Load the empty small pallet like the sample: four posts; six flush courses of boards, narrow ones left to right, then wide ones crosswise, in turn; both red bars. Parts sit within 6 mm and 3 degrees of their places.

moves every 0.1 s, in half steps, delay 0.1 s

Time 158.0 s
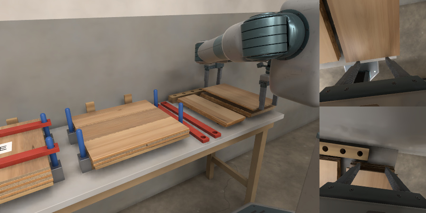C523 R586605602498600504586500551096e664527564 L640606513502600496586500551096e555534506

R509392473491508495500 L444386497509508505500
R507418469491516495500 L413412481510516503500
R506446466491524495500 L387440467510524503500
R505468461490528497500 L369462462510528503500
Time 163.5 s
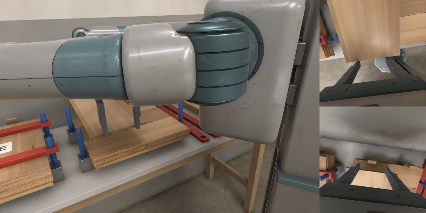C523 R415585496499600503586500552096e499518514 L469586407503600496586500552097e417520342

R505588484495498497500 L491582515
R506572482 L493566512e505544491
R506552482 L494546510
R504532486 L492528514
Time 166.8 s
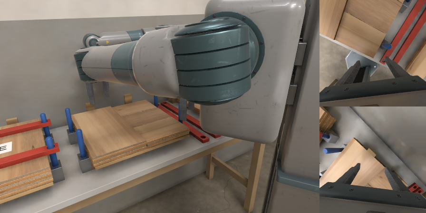C523 R429589494499600500539500592096e509520522 L529589452500600500538500592096e455528412

hold
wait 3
R499498497
R498498496
hold
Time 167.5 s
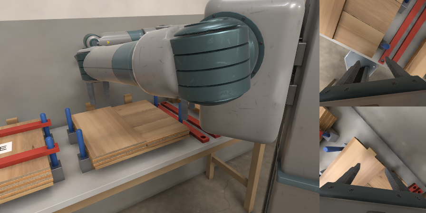C523 R429589494499600501538500592096e509520522 L529589452500600500538500592096e455528412

hold
hold
hold
B498494494
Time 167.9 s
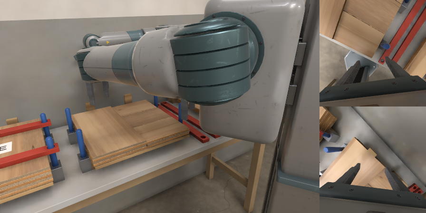C523 R429589494499600501538500592096e509520522 L529589452500600500538500592096e455528412

B495485482
R506498501500500500500 B491474469
B487464458
B484454448
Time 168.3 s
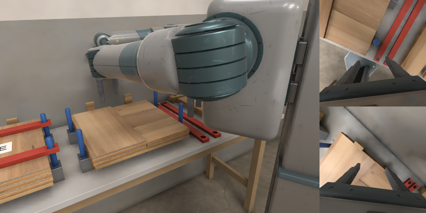C523 R446589511500600501546499589096e529519534 L543589462500600501546499589096e466528428

B481447439
R503496499 B479443432
B477440427
B476438425
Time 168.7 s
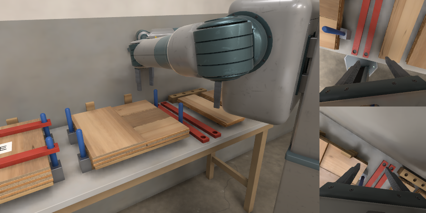C523 R494589550500600501562500578096e580519555 L580589482500600500562500578096e498528464

B476438426
B477441429
B479445434
B481451441
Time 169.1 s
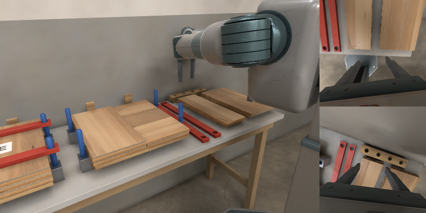C523 R554589579500600501577500563096e637519566 L623589494500600500578500563096e538528494

B485459450
B489468461
B493478473
B496489486
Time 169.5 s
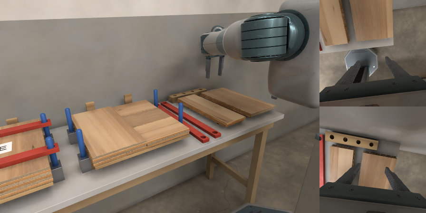C523 R590589589499600501585500553096e670519566 L648589497500600500585500553096e563528507

hold
hold
hold
hold
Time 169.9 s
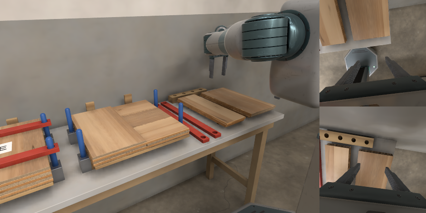C523 R590589589500600501585499553096e672519566 L648589497500600500585499553096e565528507

hold
hold
hold
hold
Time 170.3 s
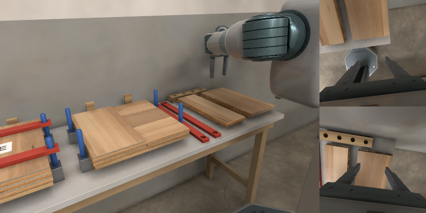C523 R591589589500600501585500553096e673519566 L649589497500600500585500553096e565528507

hold
hold
hold
hold
hold
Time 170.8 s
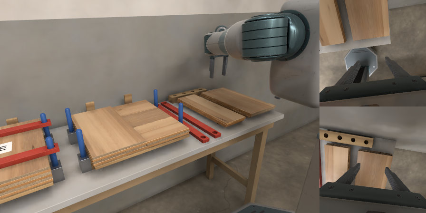C523 R591589589500600501585500553096e673519566 L649589497500600500585500553096e565528507

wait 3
R500508500 L496506502
R499522502 L493514508
R500546507 L490522513
R500566512500502500500 L491524515
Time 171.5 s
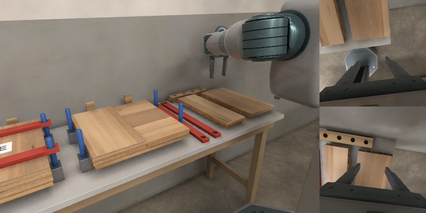C523 R591592590500600501585500553096e672521566 L648591498500600500585500553096e564529507

R502580513 L491526515
R502586513 L491526515
R501582510 L491526515
R500574507 L489524514
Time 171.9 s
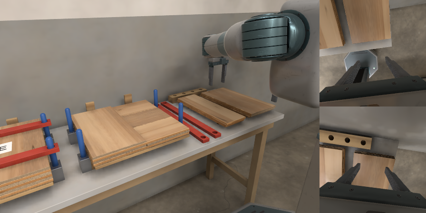C523 R591606592500600500585500552096e671529565 L646596501500600500585500553096e562531507

R498558503 L491524515
R498542499 L491524515
R500522496 L491524515500502500500
R504510493 L489524514
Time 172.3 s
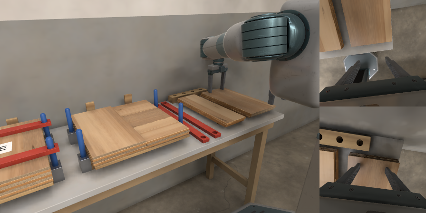C523 R591615593500600500585500552095e670533564 L645600504500600500585500553096e560534506

R507510488 L490526517
R509510485 L490526517
R513510482 L490526517
R512510479 L491524515
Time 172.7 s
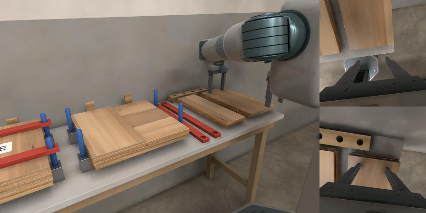C523 R591615592499600501585500552095e671533564 L643605507500600500585500552096e559536505

R510506483 L492526514
R507502488 L494528510
R503490495 L497528505
R496480507 L497526501
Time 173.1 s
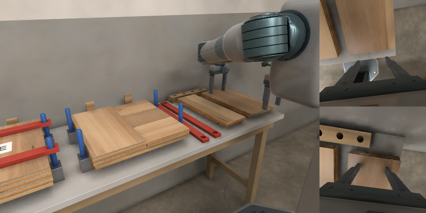C523 R593615590499600501585500552096e673533564 L642610510500600500585500552096e558539504

R480478534 L498516499
R462484559
R459494564
R467498552
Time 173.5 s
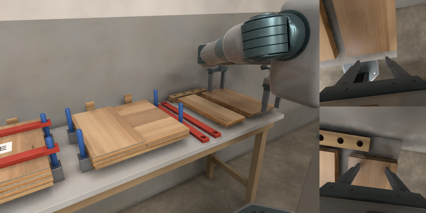C523 R589613597500600500585500552096e664532563 L642613510500600500585500552096e558540504

R480498530
hold
hold
hold
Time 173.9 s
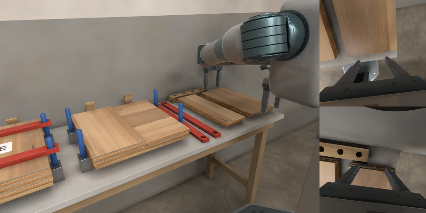C523 R586613603500600500585500552096e660532563 L642613510500600500585500552096e558540504

hold
hold
hold
R507498488 L499492497
R514498476 L499488497
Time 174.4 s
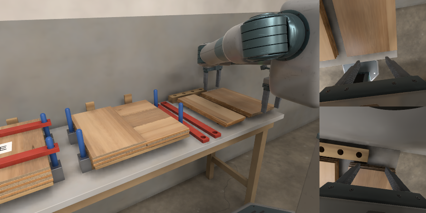C523 R586613603500600501585500552096e660532563 L642613510500600500585500552096e558540504

R526502457 L500488500
R533508445
R530516450 L500502500
R520520466 L499510497
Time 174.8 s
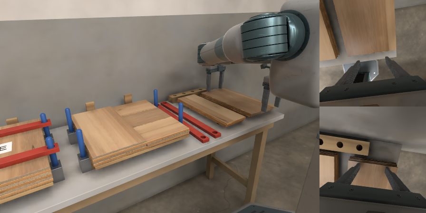C523 R591615595500600501585499552096e669533564 L642612510500600500585500552096e558539504

R510516480
R506510485498502499500
R509510482 L498500499
R513510478498500499500
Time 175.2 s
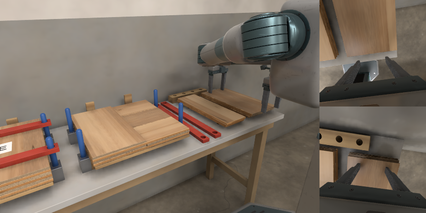C523 R592615593499600501586500551095e671533564 L642613510500600500585500552096e558540504

R512508479
R507502488
R501490498
R494480510
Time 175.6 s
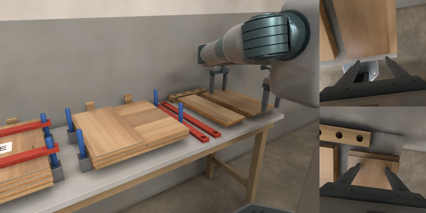C523 R593615590500600500586500552096e673533564 L642613510500600500585500552096e558540504

R476478537 L499498497
R461484558
R459494562
R465498551
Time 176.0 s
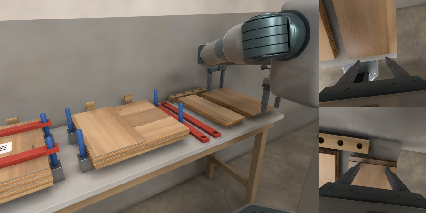C523 R588613599500600500586500552096e665532563 L642613510500600500585500552096e558540504

R480498530
hold
R499496502
hold
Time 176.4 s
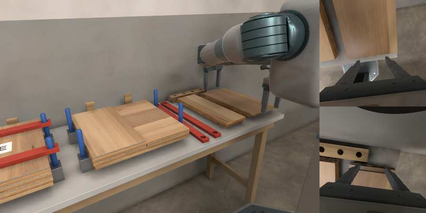C523 R586613603500600500586500552096e660532563 L642613510500600500585500552096e558540504

hold
hold
R499498497
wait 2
R500510496 L501512498
R500522496 L502522497
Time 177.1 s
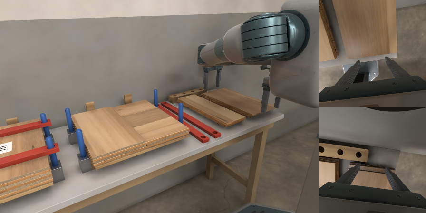C523 R586613603500600500586500552096e660532563 L642614511500600500585500552096e558540504

R502526492 L501524498
R503518490 L498518503
R505508487 L493508508
R509502485 L491502511
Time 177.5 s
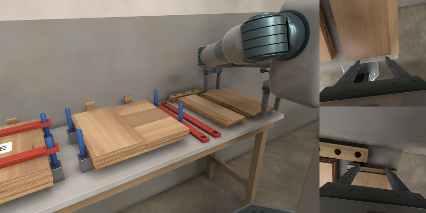C523 R586617602500600500586500552096e661534563 L642617511500600500585500552096e558542503

R512498479 L488498516
R514496473 L486498520
R513496475 L486498520
hold
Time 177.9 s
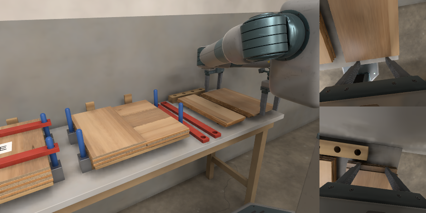C523 R587617601498600503586500552096e665534563 L641617512501600498586500552096e557542503

hold
hold
R511492478 L482486522
R511474478 L482468522
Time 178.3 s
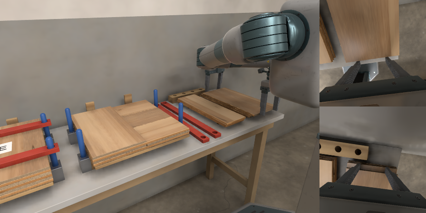C523 R587616601498600504586500552096e665534563 L642617512502600496586500552096e557543503

R511444478 L482438522
R510420476 L483414520
R510398476 L482392519
R512390477 L475384515510500503500
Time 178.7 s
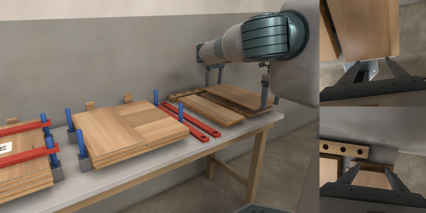C523 R587604601497600504586500552096e667527565 L641605512502600496586500552096e556536505

R512400477491508495500 L448394502510508503500
R513420475491516495500 L419414484510516503500
R515444471491524495500 L394438472510524503500
R514460469490528497500 L381454466510528503500
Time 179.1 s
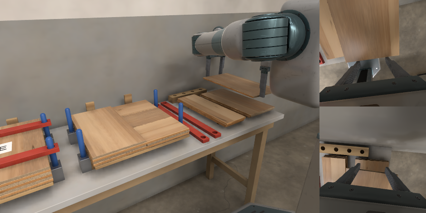C523 R588589601498600505590500543096e668519566 L632589506502600497590499543096e547526505

R517470464490530497500 L377464469510532503500
R516472461490532497500 L377466471509532505500
R515474455490530497500 L383468477510530503500
R511478453490528497500 L393468480510528503500
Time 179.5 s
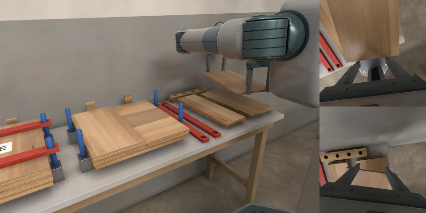C523 R590583599499600505598500522096e671517566 L613584497502600496598499522096e528523499

R510482455489524498500 L414474493510524503500
R506488459489518498500 L438480503510518503500
R503492464 L465486512
L484490519
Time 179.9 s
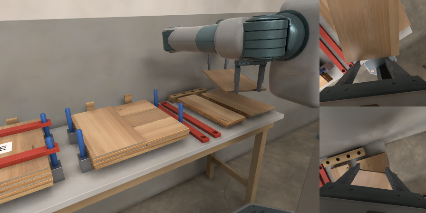C523 R592581597499600505600500509096e673516566 L601582493501600496600500509096e517520493

hold
hold
hold
B501506506
B502517516
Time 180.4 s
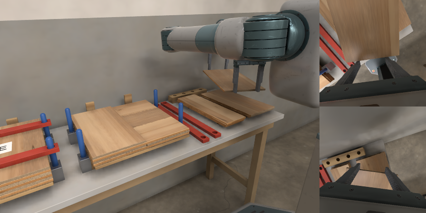C523 R591581596499600505600501509096e671515566 L600582493500600495600500509096e516520492

B503530527
B503542536
B504552545
B504559552
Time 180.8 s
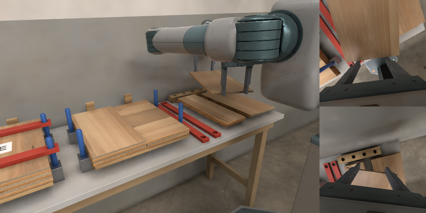C523 R556581584499600504598501519096e640515562 L577582482501600495598500519096e493520472

B504563557
B504564559
B504564558
B504562556
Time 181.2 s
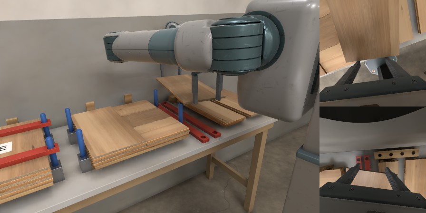C523 R504581556498600504593500536096e591515549 L542582459502600496593500536096e461520435

B504557551
B503549545
B503539536
B502527526
